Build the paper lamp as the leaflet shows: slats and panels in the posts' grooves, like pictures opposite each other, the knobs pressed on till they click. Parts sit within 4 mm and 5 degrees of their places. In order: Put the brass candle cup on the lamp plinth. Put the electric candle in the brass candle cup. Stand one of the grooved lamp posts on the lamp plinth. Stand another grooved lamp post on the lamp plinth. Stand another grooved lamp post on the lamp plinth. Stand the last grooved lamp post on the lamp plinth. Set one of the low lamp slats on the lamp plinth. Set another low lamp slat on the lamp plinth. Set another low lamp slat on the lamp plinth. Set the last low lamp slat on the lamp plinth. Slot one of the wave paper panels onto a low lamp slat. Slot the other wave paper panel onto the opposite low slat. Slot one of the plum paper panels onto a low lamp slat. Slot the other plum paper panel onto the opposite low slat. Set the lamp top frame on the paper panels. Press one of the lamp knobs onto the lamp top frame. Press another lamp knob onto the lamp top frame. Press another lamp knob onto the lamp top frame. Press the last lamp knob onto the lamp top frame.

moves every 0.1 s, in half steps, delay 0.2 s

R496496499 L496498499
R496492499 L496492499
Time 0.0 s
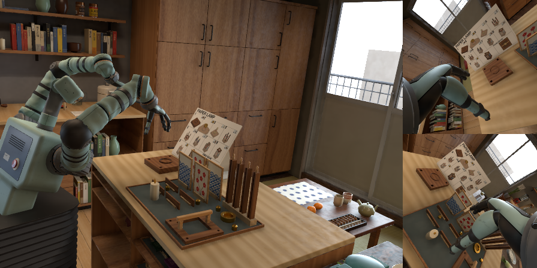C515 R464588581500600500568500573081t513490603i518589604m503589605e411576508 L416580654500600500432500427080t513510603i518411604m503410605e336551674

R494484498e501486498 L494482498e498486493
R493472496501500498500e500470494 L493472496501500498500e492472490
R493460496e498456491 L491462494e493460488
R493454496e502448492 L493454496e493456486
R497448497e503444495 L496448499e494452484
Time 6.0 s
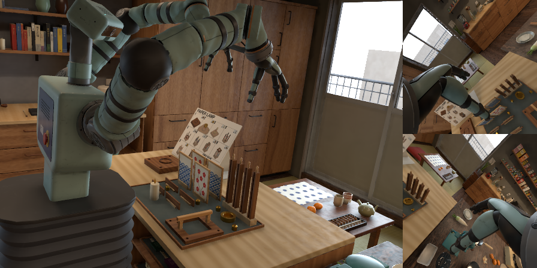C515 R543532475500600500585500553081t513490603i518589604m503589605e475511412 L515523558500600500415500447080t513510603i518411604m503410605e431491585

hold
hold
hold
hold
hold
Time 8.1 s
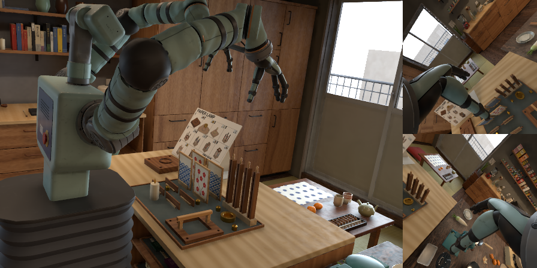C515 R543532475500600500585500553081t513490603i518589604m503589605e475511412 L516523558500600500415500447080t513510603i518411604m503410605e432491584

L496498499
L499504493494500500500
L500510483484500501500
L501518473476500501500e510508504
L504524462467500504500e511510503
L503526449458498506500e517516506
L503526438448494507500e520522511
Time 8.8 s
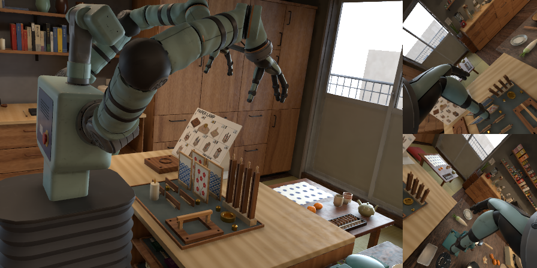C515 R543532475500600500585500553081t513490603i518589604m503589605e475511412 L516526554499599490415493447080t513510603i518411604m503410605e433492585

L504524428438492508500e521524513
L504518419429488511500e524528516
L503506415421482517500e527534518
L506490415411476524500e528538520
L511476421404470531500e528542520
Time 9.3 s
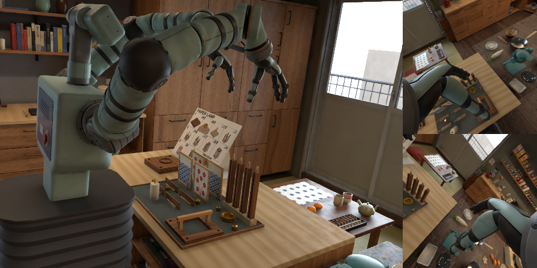C515 R543532475500600500585500553081t513490603i518589604m503589605e475511412 L517533531491576436423454456080t513510603i518411604m503410605e440500588

L520462432398464540500e527546521
L530450451392460548500e528550523
L541442473390456556500e527554524
L552444499388452569500e525556523
L562454523390452579500e524558521
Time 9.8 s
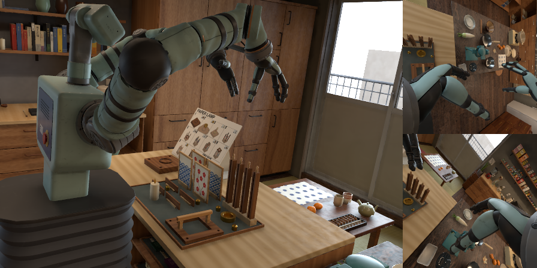C515 R543532475500600500585500553081t513490603i518589604m503589605e475511412 L522524512503503400455411496080t513510603i518411604m503410605e446509592

L569472538392454585500e520554517
L569494547397458589500e520552511
L566520552401462593500e517548508
L562544557404462596500e513542507
L557568557409460599500e514540503
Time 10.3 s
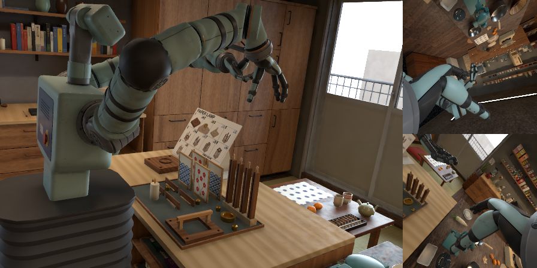C515 R543532475500600500585500553081t513490603i518589604m503589605e475511412 L543513518568449447509434575080t513510603i518411604m503410605e451522596

L545592554415462602500
L528608542419464603500e511534497
L507618527425468603500e510534499
L484618510432472602500e511536497
L465612496438476599500e507532499
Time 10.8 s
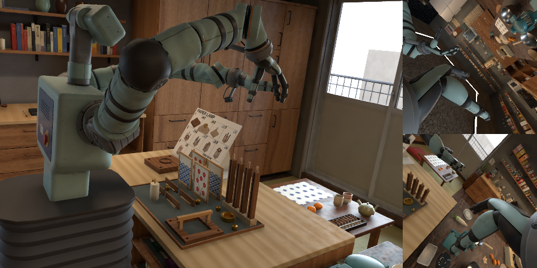C515 R543532475500600500585500553081t513490603i518589604m503589605e475512412 L559536533598518499497520598080t513510603i518411604m503410605e455532597

L451606493446480596500
L448592504460482588500
L453576524482486572500e506536500
L462562544499488555500e503536503
L469550554507490541500e501528504
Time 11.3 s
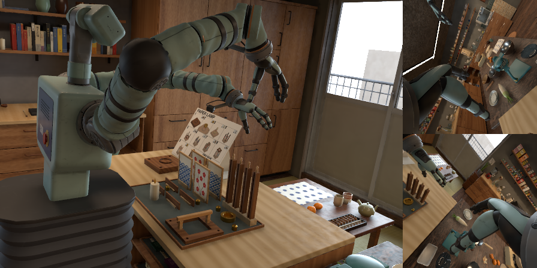C515 R543532475500600500585500553081t513490603i518589604m503589605e475511412 L549570534545589488445538574080t513510603i518411604m503410605e456541598

L474540554511492531500e501522501
L477532548511494525500e504520499
L482524541510496521500e499516499
L484518533507496516500e501512499
L487512521506496511500e499506499
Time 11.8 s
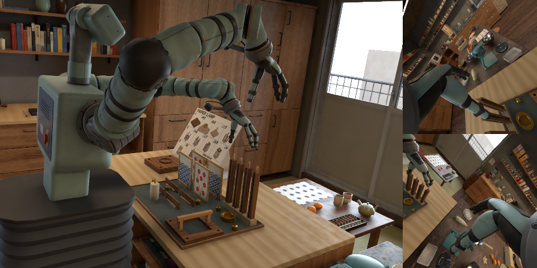C515 R543532475500600500585500553081t513490603i518589604m503589605e475511412 L540585549507600496428507569080t513510603i518411604m503410605e456550600

L490506513
hold
hold
hold
L497496500
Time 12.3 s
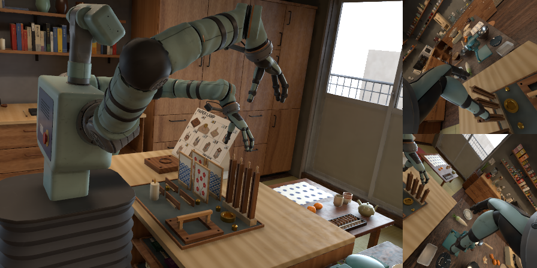C515 R543532475500600500585500553081t513490603i518589604m503589605e475511412 L538588553500600500426500568080t513510603i518411604m503410605e456550600

hold
L494492500
hold
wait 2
L496520501t500495501i500505501m500505500
L493546501
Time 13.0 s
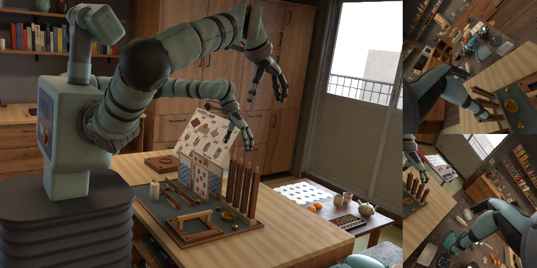C515 R543532475500600500585500553081t513490603i518589604m503589605e475511412 L538588553500600500426500568080t513510603i518411604m503410605e456550601

L492574503503500497500t500496501i500505501m500505500
L492596503504500496500t500495501i500503501m500501500
L494610500508500494500t500488501i500507501m500503500
L497614497511500492500t500499500i500501500m500501500
L499614496513500487500i500499499m500501500
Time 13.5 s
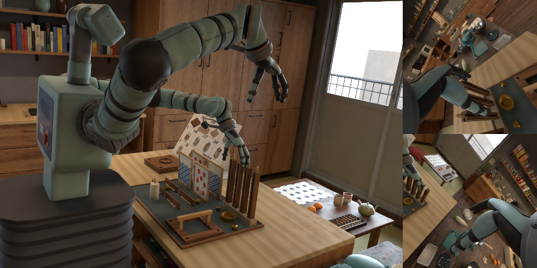C515 R543532475500600500585500553081t513490603i518589604m503589605e475511412 L537607554502600502426500568075t513504605i518417606m503415605e455559602

L499612496514502486500i500496499e497554480
L497600497514502486500
L496588499514500486500
L496572501511500489500
L496556501508500494500
